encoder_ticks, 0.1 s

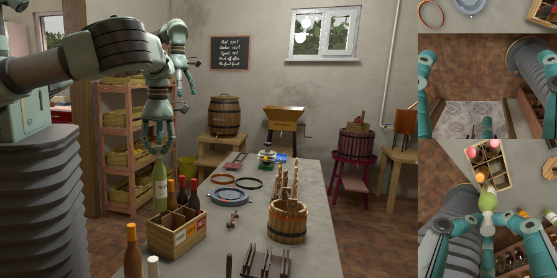R joints 106 23 -98 107 -108 101 -32, 449 -61 325, -1 0 -100, -13 -99 0, 13, tips 0 -14 146, 13 8 146, -12 7 146. L joints 122 39 -106 77 -111 125 -98, 541 286 474, 0 0 -100, 0 -100 0, 142, tips 0 82 147, 71 -41 147, -71 -41 147. Torso joints 411. Base. Camera 428 -874 536, 20 96 -22, 98 -20 2
3252,2310,929,3261,823,3196,1682,13,0,-14,146,13,8,146,-12,7,146,3441,2492,842,2922,784,3473,938,142,0,82,147,71,-41,147,-71,-41,147,411,0,0,2048

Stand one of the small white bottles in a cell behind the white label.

3229,2311,919,3268,805,3179,1697,12,0,8,133,-14,-8,125,15,-10,124,3441,2492,842,2922,784,3473,938,142,0,82,147,71,-41,147,-71,-41,147,411,0,0,2048
